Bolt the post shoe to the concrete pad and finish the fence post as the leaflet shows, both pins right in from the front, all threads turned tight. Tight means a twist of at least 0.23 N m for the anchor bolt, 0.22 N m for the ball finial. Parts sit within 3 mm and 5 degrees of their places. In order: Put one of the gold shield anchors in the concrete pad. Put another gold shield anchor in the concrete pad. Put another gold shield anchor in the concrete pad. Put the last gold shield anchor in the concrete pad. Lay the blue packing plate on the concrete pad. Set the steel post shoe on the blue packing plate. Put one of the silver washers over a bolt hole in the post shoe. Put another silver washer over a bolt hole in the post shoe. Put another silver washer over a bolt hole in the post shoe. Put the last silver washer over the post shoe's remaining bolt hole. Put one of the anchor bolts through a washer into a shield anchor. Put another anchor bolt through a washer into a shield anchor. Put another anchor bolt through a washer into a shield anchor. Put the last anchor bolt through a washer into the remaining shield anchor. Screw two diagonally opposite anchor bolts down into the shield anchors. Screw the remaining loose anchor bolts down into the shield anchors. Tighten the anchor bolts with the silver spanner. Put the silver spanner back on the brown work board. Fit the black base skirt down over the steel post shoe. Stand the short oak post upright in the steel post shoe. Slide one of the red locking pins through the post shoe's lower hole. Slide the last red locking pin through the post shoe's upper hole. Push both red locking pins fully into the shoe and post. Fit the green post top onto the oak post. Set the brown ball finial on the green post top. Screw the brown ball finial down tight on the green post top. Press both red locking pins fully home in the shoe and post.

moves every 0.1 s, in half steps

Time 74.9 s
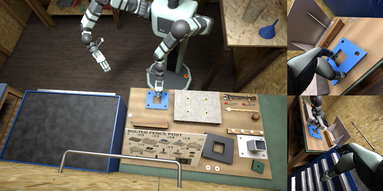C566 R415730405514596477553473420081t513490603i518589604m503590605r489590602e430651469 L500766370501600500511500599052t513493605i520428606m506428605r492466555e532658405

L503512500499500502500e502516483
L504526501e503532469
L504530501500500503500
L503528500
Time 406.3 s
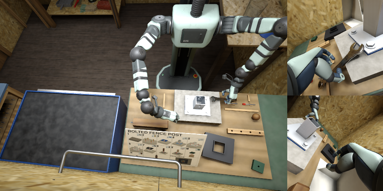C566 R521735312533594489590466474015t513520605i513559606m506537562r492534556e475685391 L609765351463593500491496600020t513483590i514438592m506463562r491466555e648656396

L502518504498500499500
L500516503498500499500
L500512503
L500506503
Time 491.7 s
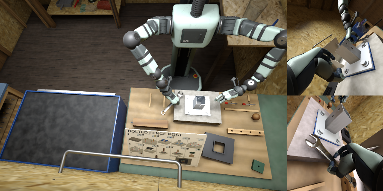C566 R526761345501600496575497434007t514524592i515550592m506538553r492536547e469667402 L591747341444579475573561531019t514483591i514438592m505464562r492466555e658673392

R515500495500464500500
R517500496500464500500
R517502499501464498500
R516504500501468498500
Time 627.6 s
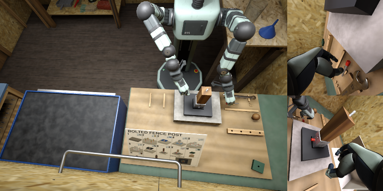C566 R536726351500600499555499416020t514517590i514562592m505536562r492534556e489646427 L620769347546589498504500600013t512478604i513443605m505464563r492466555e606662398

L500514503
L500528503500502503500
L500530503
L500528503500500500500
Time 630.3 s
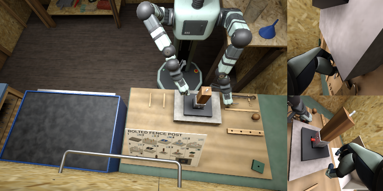C566 R536726351500600499555499416020t514517590i514562592m505536562r492534556e489646427 L620778347545589498505500600002t513472604i513452605m506463557r492466550e605669395

L499482504
L496460505501504498500
L487438509501514496500t502486496i503514495m500499498r500499499
L476426516502522494500t501491497i501509497
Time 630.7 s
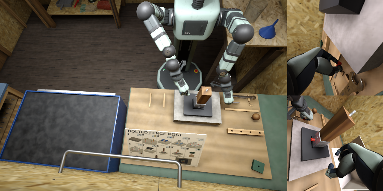C566 R537726351500600499555499417020t514517590i514562592m505536562r492534556e489646427 L618770347546589496510499600002t512472604i513452605m506463554r492466548e605662398

L466414518502528494500r500499499
L462410520502532491500
L460406521504536490500t502491497r500499499
L460410521505536491500
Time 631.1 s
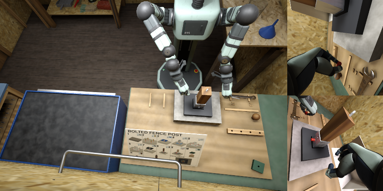C566 R536726351501600499555499416020t514517590i514562592m505536562r492534556e489646427 L610751351550586486533496594003t512472604i513451606m506462553r492465547e605645412

L460426521504534493500t502490497i502510496e520450557
L462444523504534493500
L463460521505534491500i502509497
L462472520505534491500i501509497
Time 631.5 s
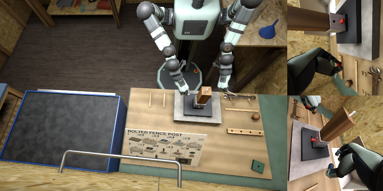C566 R537726351500600499555499416020t514517590i514562592m505536562r492534556e489646426 L601737355550583475557490582003t513473604i514451605m506462553r492464547e609636423

L462484523504534493500
L462490523504536493500t501491498
L462494523504536493500
L462498523504536493500
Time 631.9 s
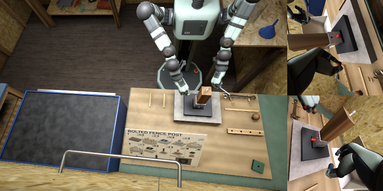C566 R536726351500600499555499416020t514517590i514562592m505536562r492534556e489646426 L593735360547581464576484563003t513473604i513451605m506462553r492464547e611634427

L462500523504536493500
L462500523504534493500
L462500523504534493500
L462500523504536493500
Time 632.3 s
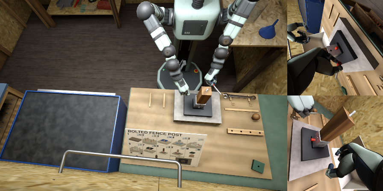C566 R536726351500600499555499416020t514517590i514562592m505536562r492534556e489646426 L585735364542579456587478543003t513473605i513451605m506462553r492464547e612633428

L465500522504536493500
L465498522504536493500
L462498523504536493500
L463500521504534493500
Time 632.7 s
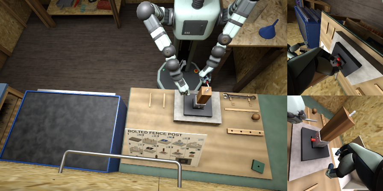C566 R536726351500600499555499416020t514517590i514562592m505536562r492534556e489646426 L575735369532578446595471514003t513473605i513451605m506462553r492464547e612633429

L463500521504534493500
L466498518504532493500
L477498502502522494500
L488500490501512498500
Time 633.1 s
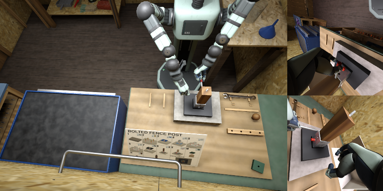C566 R536726351500600499555499416020t514517590i514562592m505536562r492534556e489646426 L569735372524578442594466493003t513473605i513451605m506462553r492464547e611633428

L496500489
hold
hold
hold
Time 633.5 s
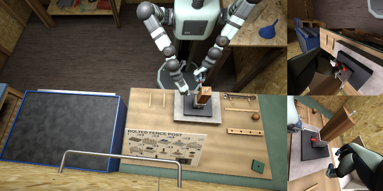C566 R536726351500600499555499417020t514517590i514562592m505536562r492534556e489646426 L567735369522578442593466490003t513473605i513451605m506462553r492464547e611634426

hold
hold
L500516500
L498534499
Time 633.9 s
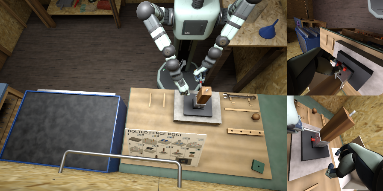C566 R536726351500600499555499416020t514517590i514562592m505536562r492534556e489646426 L567736370522578442593466490003t513473605i513451605m506462553r492464547e611635425

L497536497500502500500
L498530496
L500518494
L499506492
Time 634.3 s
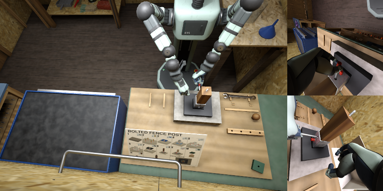C566 R536726351500600499555499416020t514517590i514562592m505536562r492534556e489646426 L567743368522578442593466489003t513473605i513451605m506462553r492464547e609638420

L499498492
L499498492
hold
hold
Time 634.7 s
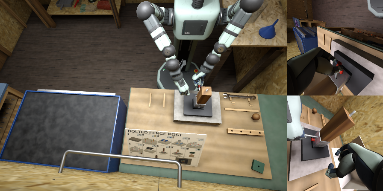C566 R536726351500600499555499416020t514517590i514562592m505536562r492534556e489646427 L567743366522578442593466489003t513473605i513451605m506462553r492464547e608639419

hold
hold
hold
L500498494
L500498487
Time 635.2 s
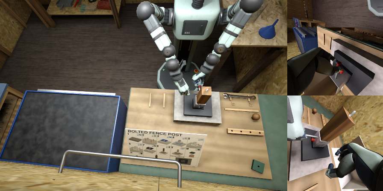C566 R536726351500600499555499416020t514517590i514562592m505536562r492534556e489646427 L566743365522578442593466489003t513473605i513451605m506462553r492464547e608639419

L500498479t500490497
L499498473
L498500469
L498500469
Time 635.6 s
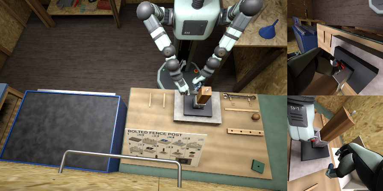C566 R536726351500600499555499416020t514517590i514562592m505536562r492534556e489646426 L566743358522578442593466489003t513472605i513451605m506462553r492464547e608641416

L498498469
L496498470
L497498476
L499500483
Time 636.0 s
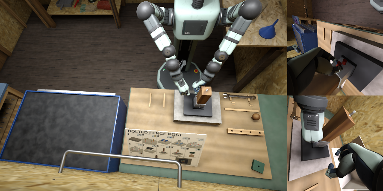C566 R536726351500600499555499416020t514517590i514562592m505536562r492534556e489646427 L565743352522578442593465489003t513472605i513451605m506462553r492464547e608644413

L498498487
L499498489t501493498i501507498
L500500494t500497499i500502499
Lt499500500i500499500
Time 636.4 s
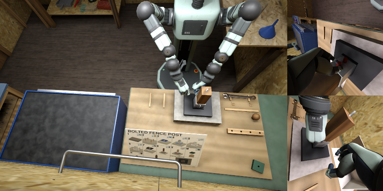C566 R536726351500600499555499416020t514517590i514562592m505536562r492534556e489646427 L565743350522578442593466489004t514473605i513451605m506462553r492464547e607645412

Lt499501500
Lt499501500i500499500
Lt499501500i500499500
Lt498503500i499496500
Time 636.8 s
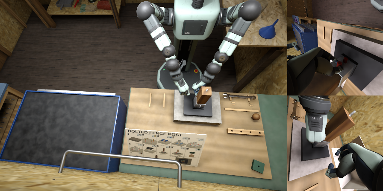C566 R536726351500600499555499416020t514517590i514562592m505536562r492534556e489646426 L565743350522578442593466489006t514474605i513450605m506462553r492464547e607645412

Lt498507500i499492500m500501502r500501502
Lt498507500i499491500m500502504r500502505
Lt497507500i499492500m500501506r500502506
Li499494500r500501505
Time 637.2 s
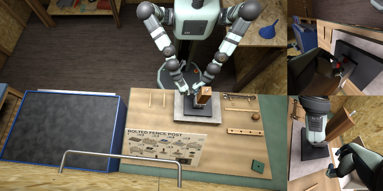C566 R536726351500600499555499416020t514517590i514562592m505536562r492534556e489646426 L565743350522578442593466489013t514479604i513442605m506464557r492466551e607645412

Lm500500505r500500504
Lt498499500i500499500
Lt499492499i501507499r500500501
Lt500484496i502514497m500500498r500500498
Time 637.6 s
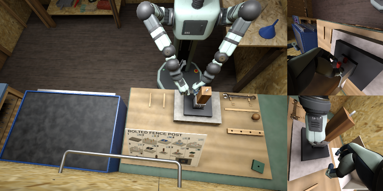C566 R536726351500600499555499416020t514517590i514562592m505536562r492534556e489646426 L565743350522578442593466489010t514477604i513444604m506464561r492466555e607645412

R496500502 L502496501t501480494i503519495
R478500504 L503490518t500485495i502513496m500500497r500500497
R455498506 L505484536t498508502i498492502m500500502r500500502
R436496510 L523484541500496500500t498510502i498491502m499499503
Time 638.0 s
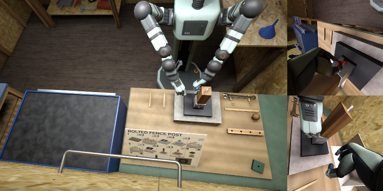C566 R529726351500600499555499416020t514517590i514562592m505536562r492534556e486646428 L566741354522578442593466489005t513473604i513447604m506464560r492466554e608642414

R454498510 L523490525499494502500t498511502i498491502
R488498505 Lt499504501i499497501
Lt500499500i500501500m500500501
R503500500 L503500500
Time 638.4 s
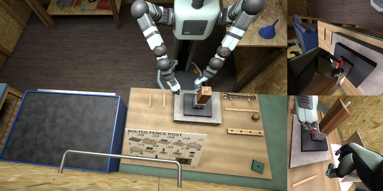C566 R525726352500600499555499416020t514517590i514562592m505536562r492534556e483646430 L569741356523578442594466492015t512479605i512441606m505463562r492466555e610641416

L502488507i500502499
L500476516t500498500i500502500
L501484527494502500500t500495500
L501502535486504501500t500495500
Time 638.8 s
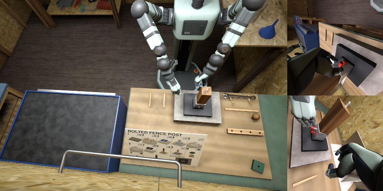C566 R525726352500600499555499416020t514517590i514562592m505536562r492534556e482646430 L569738360522576439594466492010t512476605i512443606m505463562r492466555e611638420

L502522534483506501500t500494500
L501532527483506501500t500495500
L499526510489506501500t500495500
L498510490t500495500
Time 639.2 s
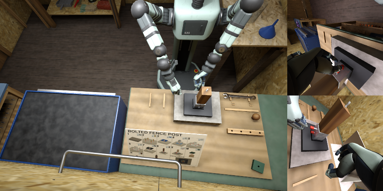C566 R525726352500600499555499416020t514517590i514562592m505536562r492534556e482646430 L568743363519570431594466491004t512470605i512443606m505463562r492466555e609639419

L500500487499500502500t500495500
Lt500494500
Lt501496499i501506499
Lt500499500i500502500
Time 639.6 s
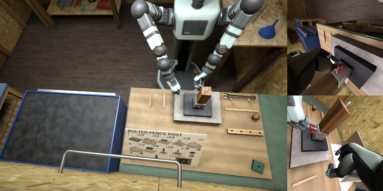C566 R525726352500600499555499416020t514517590i514562592m505536562r492534556e482646430 L568743362518570431594467491000t513464605i513446605m505463562r492466555e609640418

L502500501t500499500i500505500
Li500505500
Li501506500
Li501506500
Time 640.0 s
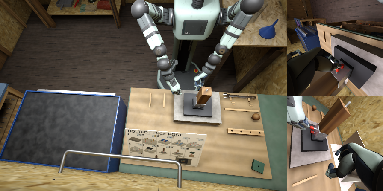C566 R525726352500600499555499416020t514517590i514562592m505536562r492534556e482646430 L568743362518570431594467491000t513463605i513451606m505463562r492466555e609640418

Li501506500
Li501506499
Lt500493497i501508497m500500499
L495498496498502499500t501487495i502513495m500500497r500500497
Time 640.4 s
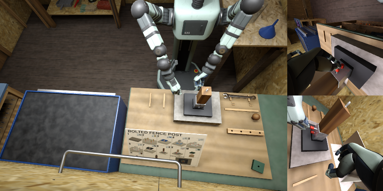C566 R525726352500600499555499416020t514517590i514562592m505536562r492534556e482646430 L568743362518570431594467491000t512464605i514455605m505463562r492466555e609640418

L489500488500502497500t500494498i500504498
L491500487501502498500m500500497
L496500486m500500497r500500498
L499498486t501496498i501504499r500499498
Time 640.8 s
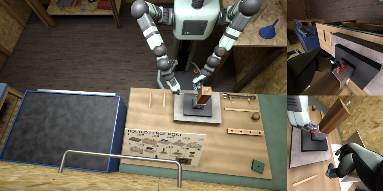C566 R525726352500600499555499416020t514517590i514562592m505536562r492534556e482646430 L566743358518570431593466490000t512463605i514455605m505463558r492466552e608641416

L500498487
L501500490
L499500489
L499498489
